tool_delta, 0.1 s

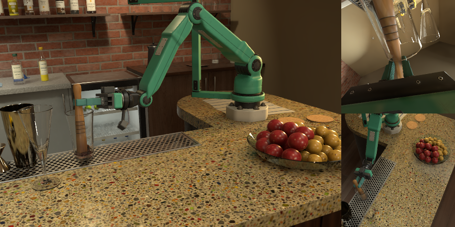R -288 237 992, -85 -10 -52, 53 -16 -83, 20. Camera 407, -1 27 96, 100 3 0

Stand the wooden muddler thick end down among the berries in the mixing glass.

R500506502499504493480
